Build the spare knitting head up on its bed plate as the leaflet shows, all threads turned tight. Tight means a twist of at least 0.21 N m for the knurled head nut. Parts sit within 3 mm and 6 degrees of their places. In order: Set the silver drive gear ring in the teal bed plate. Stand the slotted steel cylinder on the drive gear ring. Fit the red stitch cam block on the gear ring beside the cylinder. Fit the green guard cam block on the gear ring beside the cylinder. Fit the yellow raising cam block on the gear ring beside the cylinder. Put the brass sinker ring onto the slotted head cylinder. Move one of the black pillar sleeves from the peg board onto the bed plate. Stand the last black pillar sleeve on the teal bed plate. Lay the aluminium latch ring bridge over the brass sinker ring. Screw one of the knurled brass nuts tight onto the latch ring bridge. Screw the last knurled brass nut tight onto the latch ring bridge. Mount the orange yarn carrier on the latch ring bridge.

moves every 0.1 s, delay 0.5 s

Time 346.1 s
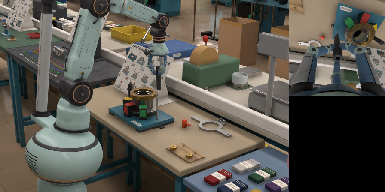C521 R520669761500600499471501596014t500486645i514508646m488507645e452578714

R497507495501500503500
R498508496501500502500
R500508498
R500507500
R500506500
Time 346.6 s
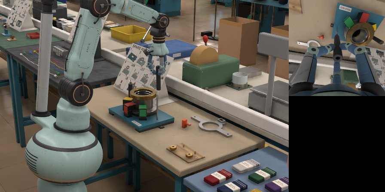C521 R520669761499600500471500596014t500486645i514508646m488507645e452578714

hold
R500501500t501523486i468480473m530485477
hold
hold
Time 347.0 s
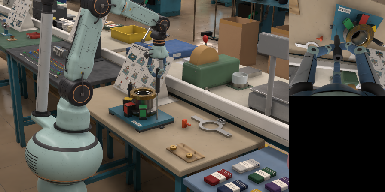C521 R519672760497600501471498596014t500486645i514508646m488507645e453579714

R500511500
R500522500
R500530501
R500533501
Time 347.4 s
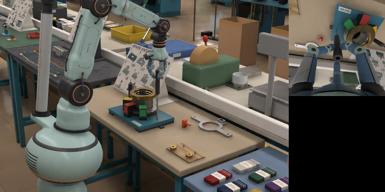C521 R519673760497600501471498596014t500486645i514508646m488508645e454579714

R500536500
R500536500
R500536501t501523486i467482474
R500534501
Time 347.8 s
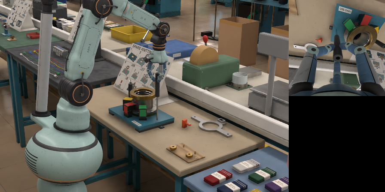C521 R519680760497600501471498596014t500486645i515508646m488508645e456580716

R500528501t501524486m528485478
R500520501t501523486
R500514501t501523486
R500511501t501523486m528486479
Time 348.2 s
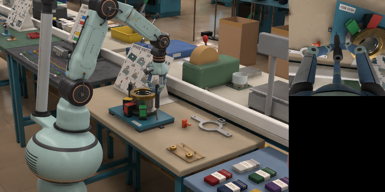C521 R519696760497600501471499596014t500486645i515507646m488508645e463583720

R501507501t501523486
Rt501523486
Rt501523486
Rt501523486i467483474
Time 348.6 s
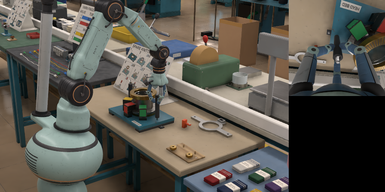C521 R519707760497600501471498596014t500486645i515507646m488507645e467586723

Rt501518490i474486482m522489485
Rt500506497i490495495m508496496
Rt500499500i501500500m499500500
R500502501t500497500i502501500m497501500
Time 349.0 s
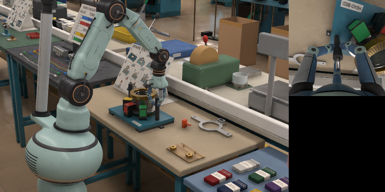C521 R519709760497600501471498596015t500485645i516507646m488508645e468587724

R500502501t500496500i503502500m496502500
Rt500491500i506505500m491505501
Rt500490500i506505500
Rt500494501i503503500
Rt500499501
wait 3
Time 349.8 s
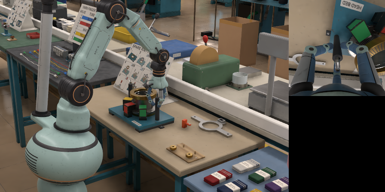C521 R519709760497600501471498596029t500477646i521511646m482511646e468587724

R500488500
R500476500
R500466500
R501461499t500493500i505504501m494503501
R505463496500498501500t500481500i516509501m484509501
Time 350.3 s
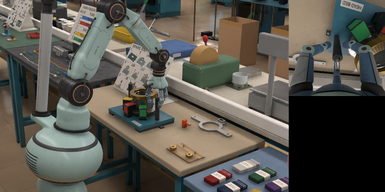C521 R519709760497600501471498596036t500474647i523513646m478513646e468587724

R510468493500496501500t500471500i525515500m475515500
R520479490500493500500t500466500i531518500m469518500
R528489487500490499500t500463499i533519499m467519499
R532497486500488499500t500475499i523513499m477513499
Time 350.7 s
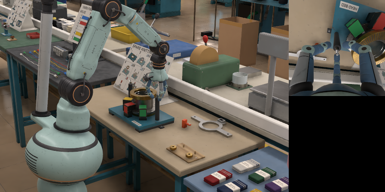C521 R519693760498600501471498596042t500470647i525514647m475514647e461583720

R532502487500488500500t500488499
R533506489499488499500
R533509491500489499500
R532512493500489499500
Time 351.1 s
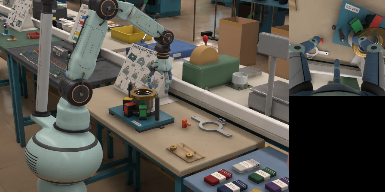C521 R527685756498600501461498592116t500433647i556533648m444533648e462582717

R531515494500489499500
R531517496500489499500
R530518498500489499500
R530519500500490499500
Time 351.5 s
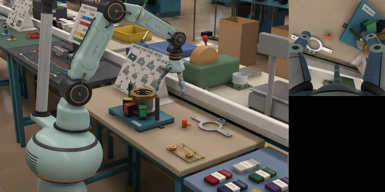C521 R542688751498600501445498584142t500421647i568539647m432539647e471587719

R529520501500490498500
R528521502500490498500
R527521503500491499500
R527522504500491499500
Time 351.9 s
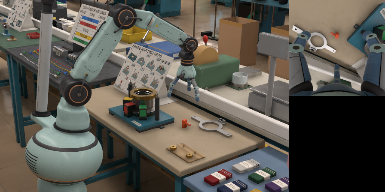C521 R555695749498600501432498573142t500421646i568539647m432539647e483595721

R527523505501491499500
R525523506501491499500
R524524506500492499500
R522526507500493499500
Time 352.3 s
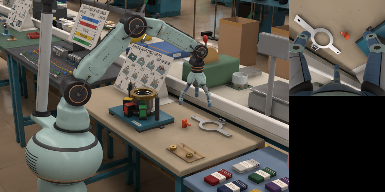C521 R568704750498600500422499562142t500421646i568539647m432539647e494605724

R519527507500494499500
R513525505500495499500
R507521503
R503512501
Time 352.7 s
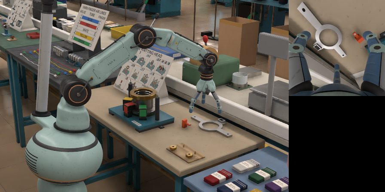C521 R580715753499600500413499550142t500421646i568539647m432539647e503619726

hold
hold
hold
hold
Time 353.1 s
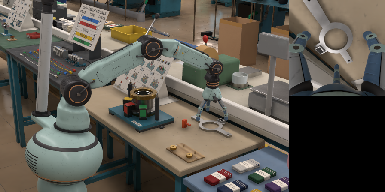C521 R585726755499600500411499545142t500421646i568539647m432539647e509630728

R500506499
R500513498t500503500i499499500m501499500
R500517499t500507502i491495503m508495503
R499519499t500503500i497499500m502498500
R500516500t500507502i490494503m510494503
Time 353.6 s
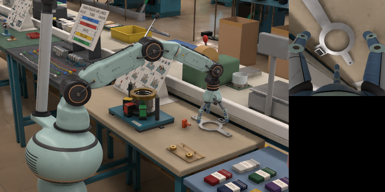C521 R585726755500600500411500545142t500421646i568539647m432539647e509630728

R500512500t500498499i503501499m498502499
R500507500t500505501i493496501m508496501
Rt500497499i505503498m496503498
Ri504503498m496502498
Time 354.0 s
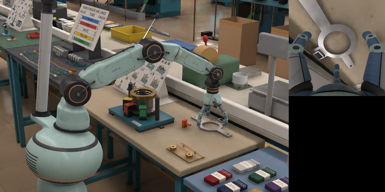C521 R585731754500600500411499545133t500425647i564537648m436537648e511633728

Rt500503499i499500498m500500498
Rt500513499i492495499m508495499
Ri490494500m510494500
Rt500509500i490494500m510494500
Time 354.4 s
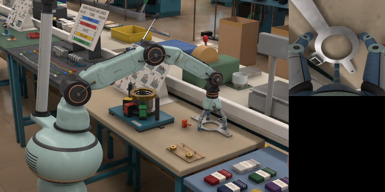C521 R585735754499600500411499545126t500428648i561535648m439535648e511635728

Rt500500501i493496501m507496501
Rt500514502i476486501m524486501
Rt500528499i460477495m540477495
Rt500534498i454475492m545475492
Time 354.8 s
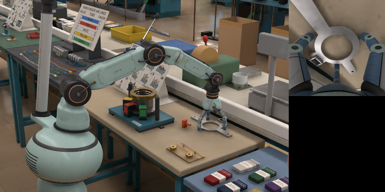C521 R585736754500600500411500545118t500434647i559534646m442534647e511635728

hold
hold
hold
R498490501m545475491
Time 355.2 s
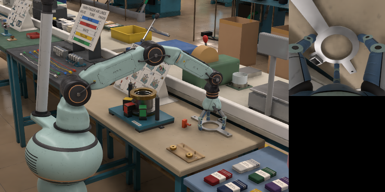C521 R585736754500600500411500545112t500436647i556531647m445531647e511635728

R495479504
R486467514
R475461523
R467460529500499500500
R463465529500499500500
R460467529
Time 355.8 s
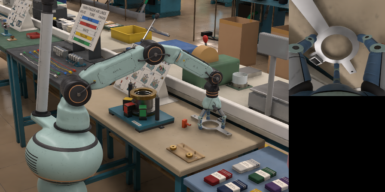C521 R584730755500600500411500545112t500436647i556531647m445531647e510632728

R459468527
R457468525
R455470523
R453471520
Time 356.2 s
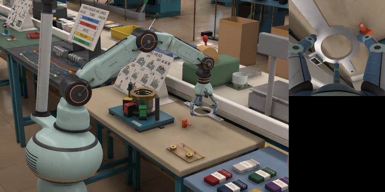C521 R571716766500600500410500544112t500436647i556531647m444531647e499617732

R452472518
R450473515500499501500
R448475512
R447478509
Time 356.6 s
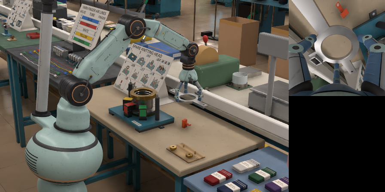C521 R552703777501600500410500544112t500436647i556531647m444531647e486603734

R446480506
R446485503
R449492501
R461499499
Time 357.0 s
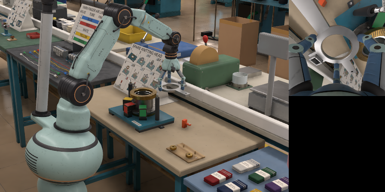C521 R530692784500600500410500543112t500436647i556531647m444531647e471591732

R476504499
R490504499500499501500
hold
R500499500
